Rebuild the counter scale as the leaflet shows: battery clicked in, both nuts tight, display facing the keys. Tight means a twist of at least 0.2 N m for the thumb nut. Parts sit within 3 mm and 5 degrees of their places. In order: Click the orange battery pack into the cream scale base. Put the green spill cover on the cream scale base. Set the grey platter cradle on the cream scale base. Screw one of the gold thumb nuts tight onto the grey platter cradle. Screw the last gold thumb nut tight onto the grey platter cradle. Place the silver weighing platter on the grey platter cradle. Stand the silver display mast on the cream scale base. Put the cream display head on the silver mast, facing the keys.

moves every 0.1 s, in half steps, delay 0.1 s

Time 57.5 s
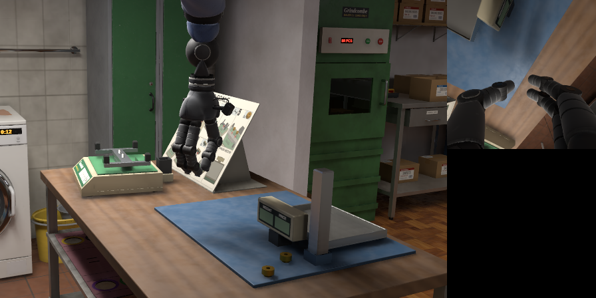C512 R494583572499600501445500417027t500474676i515523677m485523678e479447474

R552496412499486498500e477526422
R553496409499486498500m500501500
R554496411499486498500
R552498412499486498500
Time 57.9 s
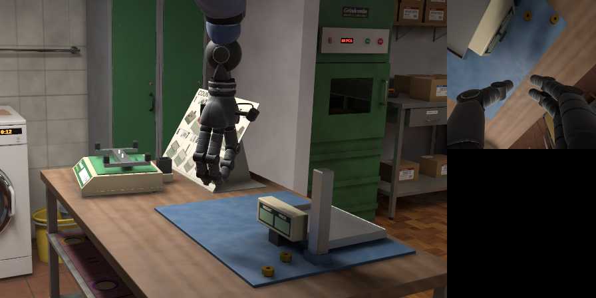C512 R506583552500600500454500411031t500472676i515526678m485526678e473451457

R552506412499486498500e478504451
R552512412499484498500e479518453
R552522416499484498500e480536456
R547538419499486498500e484540463
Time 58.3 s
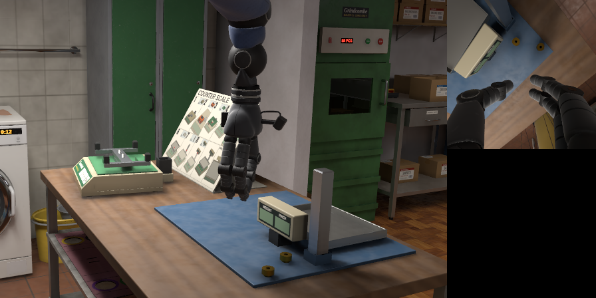C512 R518585533500600500464500407031t500472676i515526678m485526678e468454446

R541556430499486498500e492534479
R532570444499486498500e501528497
R521578461499488498500e505540506
R510570479e504552504
